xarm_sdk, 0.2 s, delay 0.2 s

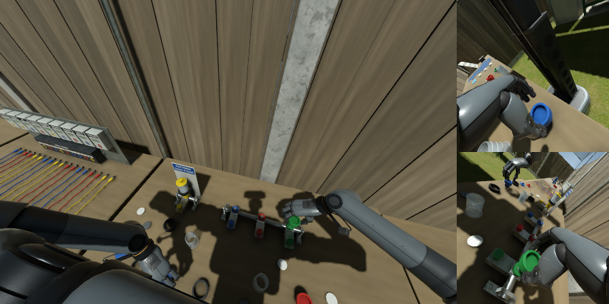R 473 -167 121, 1 1 -100, 0 100 1, 45, tips 17 17 124, 26 78 125, 6 79 124, -15 73 121. L 150 281 68, -1 1 -100, 37 93 1, 62, tips 17 -7 124, 27 -86 124, 6 -86 124, -16 -86 121. Base. Camera 130 24 775, 70 21 -68, 29 -96 0
right.set_servo_cartesian([473.5, -167.4, 120.9, 179.6, 0.3, 179.9])
right.set_gripper_position(398)
right.move_thumb(16.5, 17.1, 123.6)
right.move_index(26.4, 77.7, 124.7)
right.move_middle(5.6, 79.4, 124.5)
right.move_ring(-14.9, 72.6, 121.3)
left.set_servo_cartesian([150.0, 280.7, 67.6, 179.5, -0.7, 158.2])
left.set_gripper_position(551)
left.move_thumb(16.8, -7.1, 123.6)
left.move_index(27.1, -85.8, 124.4)
left.move_middle(5.6, -85.8, 124.4)
left.move_ring(-16.1, -86.2, 121.0)
base.move(0.0, 0.0, 0.0)

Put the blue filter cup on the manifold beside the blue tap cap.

right.set_servo_cartesian([472.6, -169.2, 110.4, 179.5, 0.3, 179.9])
right.set_gripper_position(269)
right.move_thumb(18.0, 32.3, 121.4)
right.move_index(25.3, 68.6, 123.5)
right.move_middle(5.6, 73.4, 123.4)
right.move_ring(-15.1, 72.5, 121.4)
left.set_servo_cartesian([150.0, 280.5, 67.5, 179.5, -0.7, 158.2])
left.move_thumb(16.8, -7.5, 123.6)
left.move_index(27.5, -85.9, 124.4)
left.move_middle(5.6, -86.5, 124.4)
left.move_ring(-16.0, -85.6, 120.8)
